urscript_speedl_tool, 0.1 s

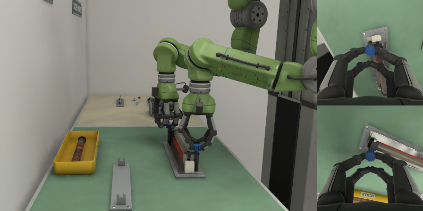R 31 294 1156, 1 100 0, 48 0 -88, 17, tips 18 -16 146, 18 17 146, -18 5 141, -18 -5 141. L 117 294 946, 0 100 0, -99 0 12, 17, tips 19 16 146, 18 -17 146, -18 -4 142, -18 5 142. Base. Camera 377, 0 19 98, 100 -2 0

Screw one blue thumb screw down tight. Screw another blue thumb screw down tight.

speedl(in_tool([0.007, -0.045, 0.000, 0.02, 0.02, 2.24]), a=5) # right
rq_move(250) # right
set_thumb([0.000, 0.000, 0.000]) # right
set_index([0.000, 0.000, 0.000]) # right
set_middle([0.000, 0.000, 0.000]) # right
set_ring([0.000, 0.000, 0.000]) # right
speedl(in_tool([0.005, -0.037, 0.001, 0.01, -0.02, 2.24]), a=5) # left
rq_move(251) # left
set_thumb([0.000, 0.000, 0.000]) # left
set_index([0.000, 0.000, 0.000]) # left
set_middle([0.000, 0.000, 0.000]) # left
set_ring([0.000, 0.000, 0.000]) # left
set_base([0.000, 0.000, 0.00])
